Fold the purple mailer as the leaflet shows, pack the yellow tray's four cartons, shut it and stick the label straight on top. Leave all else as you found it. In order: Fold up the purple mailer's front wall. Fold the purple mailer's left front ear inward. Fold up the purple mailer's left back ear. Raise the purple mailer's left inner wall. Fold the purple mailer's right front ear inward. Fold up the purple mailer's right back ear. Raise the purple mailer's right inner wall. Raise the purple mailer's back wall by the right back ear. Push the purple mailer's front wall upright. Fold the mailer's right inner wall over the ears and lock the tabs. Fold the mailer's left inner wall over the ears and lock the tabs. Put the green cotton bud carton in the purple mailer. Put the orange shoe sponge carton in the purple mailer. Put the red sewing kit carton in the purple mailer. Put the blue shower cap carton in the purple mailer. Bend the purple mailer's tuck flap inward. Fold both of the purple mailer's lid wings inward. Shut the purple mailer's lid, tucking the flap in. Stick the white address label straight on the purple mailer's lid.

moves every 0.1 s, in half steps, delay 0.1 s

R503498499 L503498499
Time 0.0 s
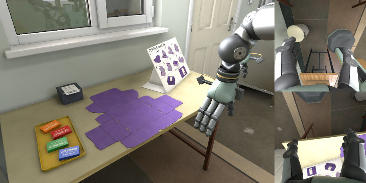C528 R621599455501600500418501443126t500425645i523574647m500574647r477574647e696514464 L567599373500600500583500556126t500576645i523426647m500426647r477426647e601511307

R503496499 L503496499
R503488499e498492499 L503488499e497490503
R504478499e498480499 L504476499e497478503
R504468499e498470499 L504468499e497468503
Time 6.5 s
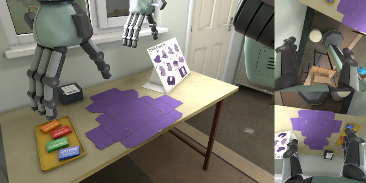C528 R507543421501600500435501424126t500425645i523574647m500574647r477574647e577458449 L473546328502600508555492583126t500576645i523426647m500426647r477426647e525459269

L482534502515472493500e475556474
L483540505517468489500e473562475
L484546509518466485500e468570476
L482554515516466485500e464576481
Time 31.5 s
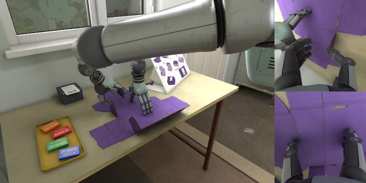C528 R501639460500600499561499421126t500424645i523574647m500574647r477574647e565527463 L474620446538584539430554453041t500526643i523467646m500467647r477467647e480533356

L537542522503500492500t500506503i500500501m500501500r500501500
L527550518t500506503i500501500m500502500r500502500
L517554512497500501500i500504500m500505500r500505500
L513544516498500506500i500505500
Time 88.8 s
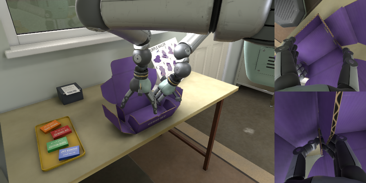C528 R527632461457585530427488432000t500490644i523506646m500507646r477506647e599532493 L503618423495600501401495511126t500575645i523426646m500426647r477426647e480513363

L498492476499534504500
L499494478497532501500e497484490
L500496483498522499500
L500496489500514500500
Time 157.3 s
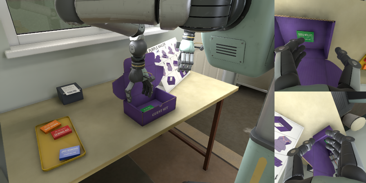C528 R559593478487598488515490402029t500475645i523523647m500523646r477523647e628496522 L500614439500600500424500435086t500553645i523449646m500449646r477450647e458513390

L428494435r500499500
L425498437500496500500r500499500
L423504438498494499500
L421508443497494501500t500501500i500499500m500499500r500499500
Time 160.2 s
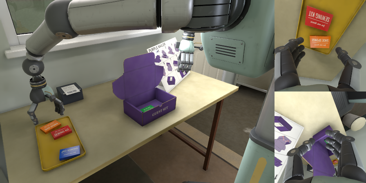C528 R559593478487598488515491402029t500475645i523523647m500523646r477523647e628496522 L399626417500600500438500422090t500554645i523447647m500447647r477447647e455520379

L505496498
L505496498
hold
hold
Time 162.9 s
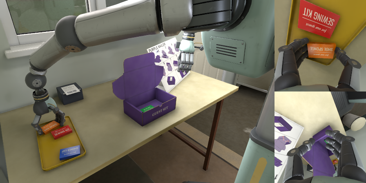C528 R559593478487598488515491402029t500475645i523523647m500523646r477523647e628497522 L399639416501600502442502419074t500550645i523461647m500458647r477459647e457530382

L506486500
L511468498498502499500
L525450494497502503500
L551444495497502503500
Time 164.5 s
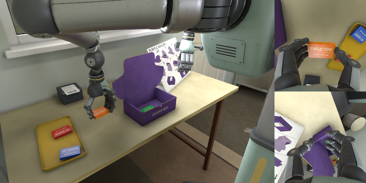C528 R559593478487598488515491402029t500475645i523523647m500523646r477523647e628497522 L463618416500600500432500427072t500548645i523461647m500458647r477459647e454514350

L597480533500506500500
L593480542500506500500
L590486550501506498500
L588490556501506498500e509498603
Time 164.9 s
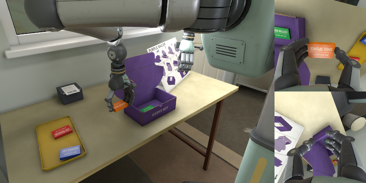C528 R559593478487598488515491402029t500475645i523523647m500523646r477523647e628496522 L484614424499600500428500430072t500548645i523461647m500458647r477459647e453513362

Re496500499 L586496557498506499500e519480618
L584500561500506500500e529482619
L580504566500506500500
L576510566500506500500
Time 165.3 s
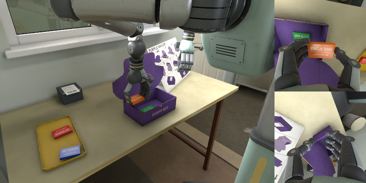C528 R559593478487598488515491402029t500475645i523523647m500523646r477523647e628496522 L502613437500600500425500434072t500548645i523461647m500458647r477459647e457510387

L564524557500506500500
L554542550503504499500
L538566531e532544548
L522582516
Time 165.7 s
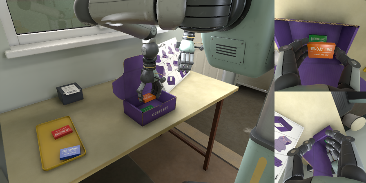C528 R559593478487598488515491402029t500475645i523523647m500523646r477523647e628496522 L516621450500600500423500436072t500548645i523461647m500458647r477459647e465516406

L511570506
L506552502e506544500
L500528500e505532498
L501512496
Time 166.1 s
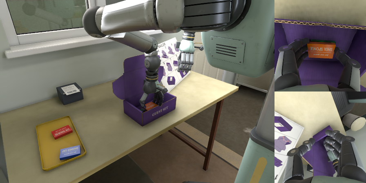C528 R559593478487598488515490402029t500475645i523523647m500523646r477523647e628496522 L518635452500600500423500436072t500548645i523461647m500458647r477459647e469526411

hold
hold
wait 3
L499500497
L497500497
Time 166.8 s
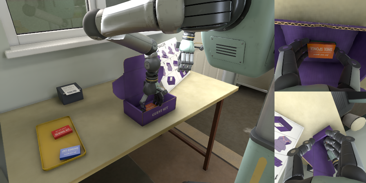C528 R559593478487598488515490402029t500475645i523523647m500523646r477523647e628496522 L518636452500600500423500436072t500548645i523461647m500458647r477459647e469528410

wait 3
Lt500496500i500501500m500503500r500503500
Lt500501500i500500501m500500501r500500501
Li500499500m500499500r500499500
Lt500501500i500499500
Lt500501500i500498500m500499500r500499500
Lt500501500i500498500m500499500r500499500
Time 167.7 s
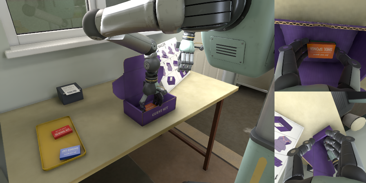C528 R559593478487598488515490402029t500475645i523523647m500523646r477523647e628496522 L518636451500600500423500436075t500549645i523461647m500457647r477457647e469528410

Lt500505500i500494500m500495500r500494500
Lt500506500i500490500m500493500r500492500
Lt500504500
Lt500501500
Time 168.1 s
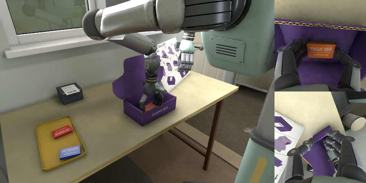C528 R559593478487598488515490402029t500475645i523523647m500523646r477523647e628496522 L518636451500600500423500436083t500553645i523455647m500452647r477453647e469528410

Lt500499500r500499499
Lt500498500
L500490500
L501474498
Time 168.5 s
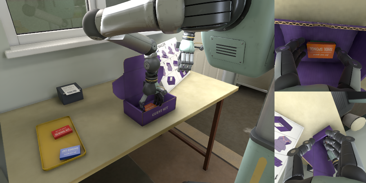C528 R559593478487598488515490402029t500475645i523523647m500523646r477523647e628496522 L518636451500600500423500436086t500553645i523450647m500449647r477449646e469528410

L497450497
L492426497
L482420491500504500500t500499500r500501500
L464428483499510502500t500495501i500502500m500501500r500503501e477442470
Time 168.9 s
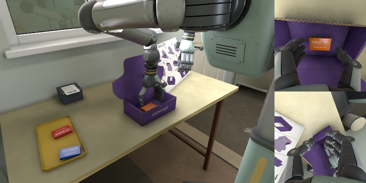C528 R559593478487598488515490402029t500475645i523523647m500523646r477523647e628496522 L516624451500600501423500436085t500552645i523450647m500449647r477449646e467522408

L452448468498516499500t500499500i500501499m500500499r500502500e472444456
L445470452498526499500t500498500i500501500e469462440
L440486442498532499500t500492500i500504500m500504500r500505500e465478426
L437492439500534500500t500499500i500501500m500502500r500501500e468484418
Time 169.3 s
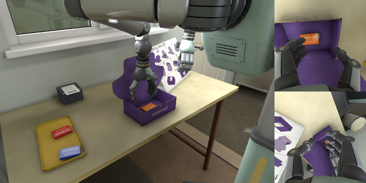C528 R559593478487598488515490402029t500475645i523523647m500523646r477523647e628496522 L505614443500600500414500449083t500550645i523451647m500450646r477452646e461511398

L436494443500534500500t500495500i500504500m500504500r500503500
L433494446498536499500t500503500i500501500m500501500r500499500
L431496451498536499500t500501500m500501500r500501500
L428500457499534502500t500495500i500504500m500504500r500504500
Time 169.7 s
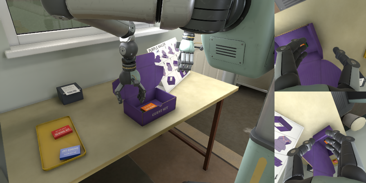C528 R559593478487598488515491402029t500475645i523523647m500523646r477523647e628496522 L491613431501600500403501474077t500547645i523454647m500453646r477454647e455508379

L425504460499536502500t500499500i500501500m500502500r500501500
L423506466500536500500t500495500i500503500m500503500r500503500e497492444
L421510471500536500500t500501500i500501500m500501500r500501500e499496451
L420512475500536500500i500500499r500501500e500502460
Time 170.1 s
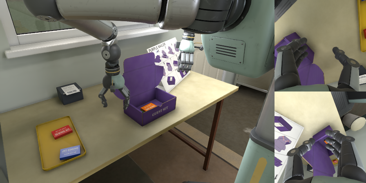C528 R559593478487598488515490402029t500475645i523523647m500523646r477523647e628496522 L473614423500600500400500500072t500545645i523456647m500455646r477456647e453507363

L420514475500536500500t500500499i500501500m500501500e502504471
L421512478499534502500e501508475
L422514480499534502500t500499500e500522477
L420514479500536500500t500495500i500503500m500503500r500503500e501516485
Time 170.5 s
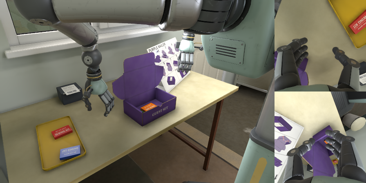C528 R559593478487598488515491402029t500475645i523523647m500523646r477523647e628496522 L455618418500600500404500527071t500545645i523457646m500456646r477457647e453508354

L419514477500536500500t500498500i500501500m500501500r500501500e501506496
L420512481500536500500t500497500i500502500m500502500r500502500
L422514480500536500500t500492500i500505500m500505500r500504500
L421514482499536502500t500499500i500501500m500501500r500501500
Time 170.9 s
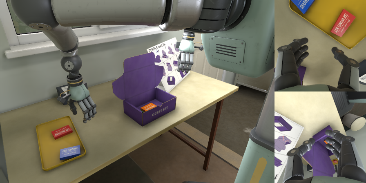C528 R559593478487598488515491402029t500475645i523523647m500523646r477523647e628496522 L437621413501600500414501552066t500542645i523459647m500458646r477458647e453510352

L421514482501536503500t500495500i500503500m500503500r500503500e498518512
L424512481502534501500t500502500i500499500m500501500r500501500
L435510480500528500500
L453504489499520502500i500499500
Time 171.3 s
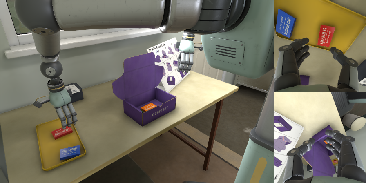C528 R559593478487598489515491402029t500475645i523523647m500523646r477523647e628496522 L419625408501600500431500572061t500539645i523461647m500461646r477461647e453513354

L474502495499512502500
L492500497499506502500
hold
hold
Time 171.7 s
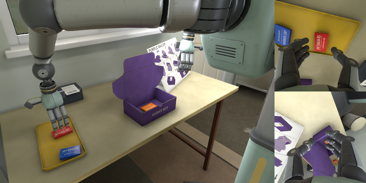C528 R559593478487598488515491402029t500475645i523523647m500523646r477523647e629496522 L414626407500600500437500578062t500540645i523461647m500461646r477461647e453513357

hold
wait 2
L506496502
hold
hold
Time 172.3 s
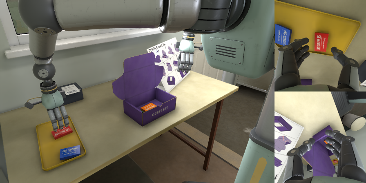C528 R559593478487598488515491402029t500475645i523523647m500523646r477523647e628496522 L414626407500600500437500577062t500540645i523461647m500461646r477461647e453513357

hold
L504510501
L504524506
L507538509
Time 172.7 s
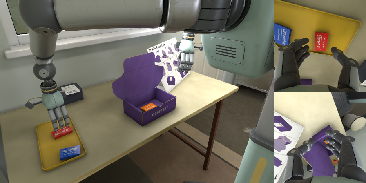C528 R559593478487598489515491402029t500475645i523523647m500523646r477523647e628496522 L415627408500600500437500577062t500540645i523461647m500461646r477461647e453514358

L507546511500500500500
L506544507499500497500
L505536504497500497500
L504524501
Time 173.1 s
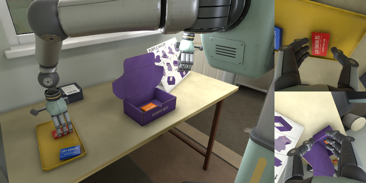C528 R559593478487598488515491402029t500475645i523523647m500523646r477523647e628496522 L415636409501600499437501577062t500540645i523461647m500461647r477461647e453519363

L502512501498500499500e505518517
Le502520511
Lt500497500i500503500m500503500r500504500
Lt500493501i500507500m500507500r500507500
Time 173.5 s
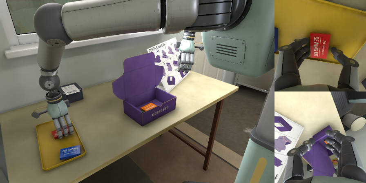C528 R559593478487598489515491402029t500475645i523523647m500523646r477523647e628496522 L415639410501600498437502577061t500540644i523461647m500461646r477461647e454522365

Lt500490501i500510500m500510500r500510500
Lt500489501i500511500m500511500r500511500
L507508492t500497500i500501500m500501500r500501500
L507508492t500494499i500501500m500501500r500501500
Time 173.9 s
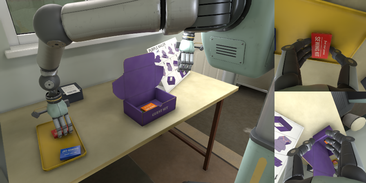C528 R559593478487598488515491402029t500475645i523523647m500523646r477523647e628496522 L415639411501600499437502577047t500534645i523469647m500469647r477469647e454523365

Lr500501499
Lt500492499i500503499m500503499r500504499
Li500504499m500504499
hold
hold
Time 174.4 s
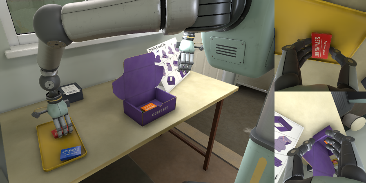C528 R559593478487598488515491402029t500475645i523523647m500523646r477523647e628496522 L415639411501600499437502577046t500533644i523469646m500469646r477470646e454523365

L505490491498500499500
L509472493498498499500
L521450501501492503500
L541442504503484503500
